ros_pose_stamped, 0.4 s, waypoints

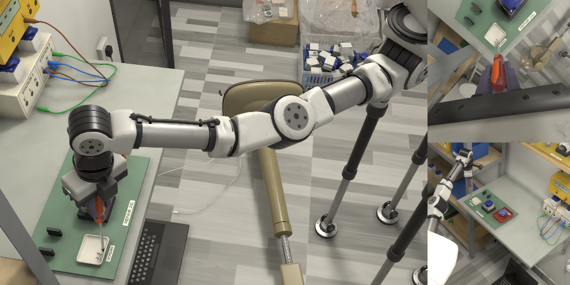R 953 123 227, 12 0 -99, -87 -48 -10, 22. Base. Camera 883 661 1066, -18 -59 -79, -96 29 0
pose: {position: {x: 0.9531, y: 0.1233, z: 0.2265}, orientation: {x: -0.860, y: 0.507, z: -0.052, w: 0.030}}
gripper: {position: 0.0223}
base: {forward: 0.0000, left: 0.0000, turn_left: 0.000}

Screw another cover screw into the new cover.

pose: {position: {x: 0.9529, y: 0.1279, z: 0.2238}, orientation: {x: -0.872, y: 0.486, z: -0.051, w: 0.029}}
gripper: {position: 0.0003}
